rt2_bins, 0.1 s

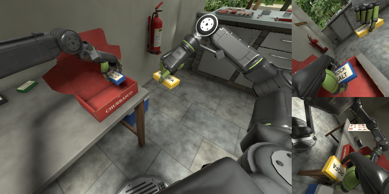R 441 -269 129, 32 11 -94, -31 95 0, 35, tips 15 12 124, 15 79 125, 6 45 63, -10 43 56, -22 42 51. L 559 -58 119, 5 -8 -100, -50 86 -9, 32, tips 15 -15 124, 16 -80 125, 6 -45 62, -10 -43 56, -22 -42 51. Base. Camera 97 -32 425, 64 -26 -72, -38 -93 0

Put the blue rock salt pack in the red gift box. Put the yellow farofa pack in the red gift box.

0 128 128 128 128 128 128 201 128 128 128 128 128 128 128 128 128 128 128 128 128 128 128 128 127 127 128 128 128 210 128 128 128 128 128 128 128 128 128 128 128 128 128 128 128 128 128 128
